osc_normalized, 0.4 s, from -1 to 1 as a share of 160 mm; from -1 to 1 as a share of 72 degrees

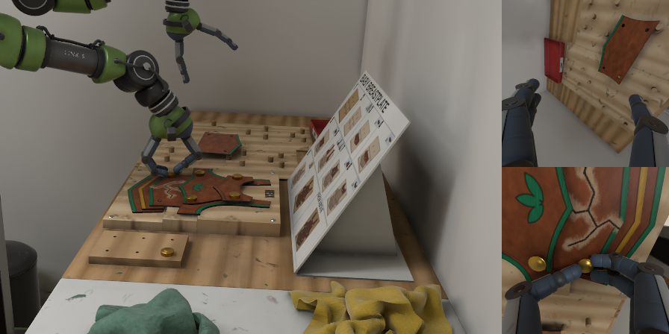R 371 -64 4, 0 0 -100, -98 -19 0, 10, tips 0 -13 127, 12 15 131, -12 13 130. L 441 269 196, 58 8 -81, -80 -11 -59, 126, tips 0 75 145, 12 -74 147, -12 -74 147. Base. Camera 465 -1261 453, 6 94 -33, 100 -5 4

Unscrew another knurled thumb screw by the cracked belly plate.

[0.001, -0.004, 0.020, -0.003, 0.003, -0.157, 0.69, 0.000, -0.064, 0.021, 0.000, 0.055, 0.016, 0.000, 0.052, 0.014, 0.002, 0.000, -0.001, 0.000, 0.000, 0.000, -1.00, 0.000, 0.000, 0.000, 0.000, 0.000, 0.000, 0.000, 0.000, 0.000, 0.000, 0.000, 0.000]
